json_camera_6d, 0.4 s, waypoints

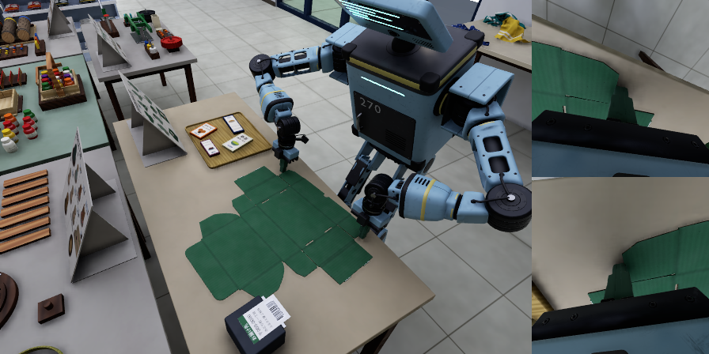R 72 -33 1326, -6 76 64, 60 54 -58, 0. L 330 195 1075, -5 78 63, 61 52 -60, 0. Base. Camera 888, -1 -74 -68
{"right": {"position": [0.072, -0.033, 1.326], "rotation": [0.795, -0.352, 0.494, 0.603, 0.544, -0.583], "gripper": 0.000}, "left": {"position": [0.330, 0.195, 1.075], "rotation": [0.788, -0.356, 0.502, 0.614, 0.519, -0.595], "gripper": 0.000}, "base": [0.000, 0.000, 0.000]}

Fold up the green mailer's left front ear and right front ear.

{"right": {"position": [0.084, -0.054, 1.286], "rotation": [0.788, -0.355, 0.502, 0.612, 0.528, -0.588], "gripper": 0.000}, "left": {"position": [0.319, 0.154, 1.057], "rotation": [0.791, -0.350, 0.501, 0.608, 0.533, -0.588], "gripper": 0.000}, "base": [0.000, 0.001, -0.001]}
